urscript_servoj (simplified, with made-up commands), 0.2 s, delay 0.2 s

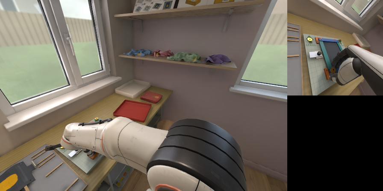R joints -14 -13 133 -53 44 60, 511 38 867, 0 0 -100, 88 -48 0, 30, tips 22 41 177, 34 92 178, 9 92 178, -14 57 94, -30 56 84. Torso joints 359. Base. Camera 7 95 1452, 64 -59 -49, -68 -73 0
servoj([-0.2490, -0.2215, 2.3265, -0.9249, 0.7710, 1.0477])
rq_move(199)
set_thumb([0.022, 0.041, 0.177])
set_index([0.034, 0.092, 0.178])
set_middle([0.009, 0.092, 0.178])
set_ring([-0.014, 0.057, 0.094])
set_little([-0.030, 0.056, 0.084])
set_torso([0.359])
set_base([0.000, 0.000, 0.0000])

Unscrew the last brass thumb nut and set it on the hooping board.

servoj([-0.3837, 0.0108, 2.0953, -1.1075, 1.3860, 1.5412])
rq_move(198)
set_thumb([0.022, 0.040, 0.177])
